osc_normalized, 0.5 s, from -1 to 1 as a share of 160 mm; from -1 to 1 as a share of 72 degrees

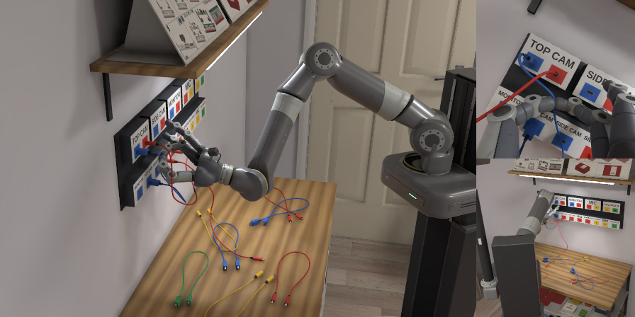R 824 -192 1180, 86 -42 28, -50 -75 43, 0, tips 0 -13 158, 30 95 176, 0 6 160, -30 96 176. Base. Camera 1164 1232 1852, -34 -84 -42, -93 37 1

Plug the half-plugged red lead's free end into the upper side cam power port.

[0.000, 0.000, 0.000, 0.000, 0.000, 0.000, 0.64, 0.000, -0.107, 0.022, 0.000, 0.133, -0.091, 0.000, 0.151, 0.036, 0.000, 0.140, -0.100, 0.000, 0.000, 0.000]
